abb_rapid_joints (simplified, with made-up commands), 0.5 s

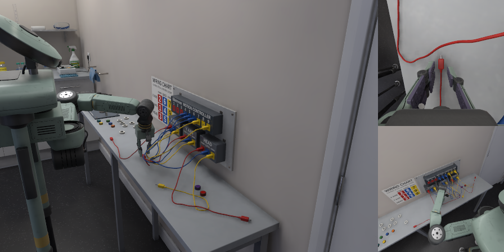R joints -90 106 84 124 86 94 59, 581 234 44, 1 25 -97, 100 -5 0, 28. Torso joints 598. Base. Camera 212 -1123 678, 39 86 -34, 91 -41 1
MoveAbsJ [-89.9,105.6,84.1,123.8,86.3,93.9,58.7], v10, fine, tool0;
g_MoveTo 27.9;
Set_torso [597.9];
Set_base [0.0,0.0,0.0];

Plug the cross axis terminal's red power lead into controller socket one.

MoveAbsJ [-89.7,104.2,86.9,124.6,88.9,92.3,57.8], v50, fine, tool0;
